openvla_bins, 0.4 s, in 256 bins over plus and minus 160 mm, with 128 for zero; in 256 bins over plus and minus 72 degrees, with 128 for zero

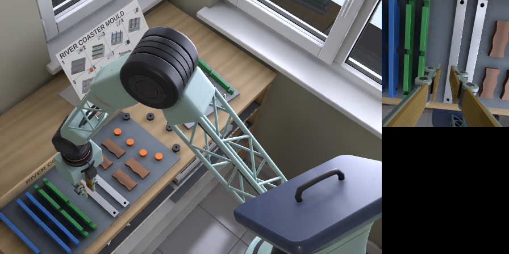R -349 206 1508, -8 54 84, 66 -60 45, 21. Camera 2289, 9 -55 -83

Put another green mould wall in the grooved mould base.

102 156 113 128 128 127 30
